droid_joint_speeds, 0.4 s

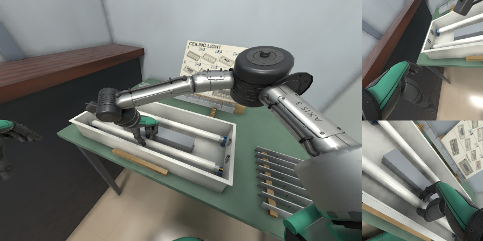R joints 113 14 -107 95 79 -96 117, 490 -19 61, -20 -4 -98, 76 -64 -13, 19, tips 15 31 124, 23 65 126, 6 65 125, -10 43 56, -22 41 51. L joints 29 45 3 132 45 -104 27, 461 285 141, 0 0 -100, -100 0 0, 96, tips 15 12 123, 21 -106 124, 4 -106 125, -13 -107 122, -28 -104 102. Torso joints 200. Base. Head -19 31. Camera 164 -29 435, 70 -28 -65, -32 -95 6

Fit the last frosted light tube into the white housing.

[-0.01, 0.02, 0.00, 0.01, -0.02, 0.02, 0.01, 0.96, 0.000, 0.000, 0.000, 0.000, 0.000, 0.000, 0.000, 0.000, 0.000, 0.000, 0.000, 0.000, 0.000, 0.000, 0.000, 0.00, 0.00, 0.00, 0.00, 0.00, 0.00, 0.00, 0.00, 0.000, 0.000, 0.000, 0.000, 0.000, 0.000, 0.000, 0.000, 0.000, 0.000, 0.000, 0.000, 0.000, 0.000, 0.000, 0.000, 0.000, 0.000, 0.000, 0.00, 0.00]
